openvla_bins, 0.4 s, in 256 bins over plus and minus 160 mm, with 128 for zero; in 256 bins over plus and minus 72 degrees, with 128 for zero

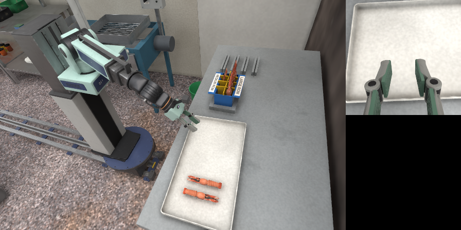R 91 41 891, 77 58 28, -33 73 -60, 33. Base. Camera 799, -15 -67 -73

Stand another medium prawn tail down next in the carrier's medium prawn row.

98 194 88 131 120 132 88 128 128 128
